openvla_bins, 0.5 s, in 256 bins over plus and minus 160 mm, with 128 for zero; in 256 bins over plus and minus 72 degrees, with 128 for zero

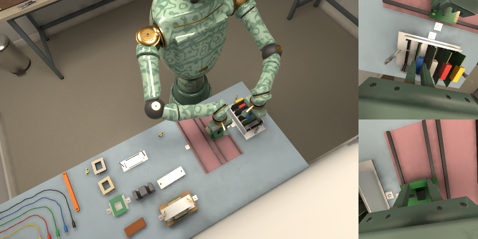R 214 72 1218, 16 57 80, -88 44 -15, 43. L 363 -21 1179, 7 42 90, -47 -78 41, 13. Base. Camera 1175, -7 -41 -91

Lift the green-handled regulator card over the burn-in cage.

127 120 113 127 129 125 77 128 128 129 128 128 128 65 128 128 128
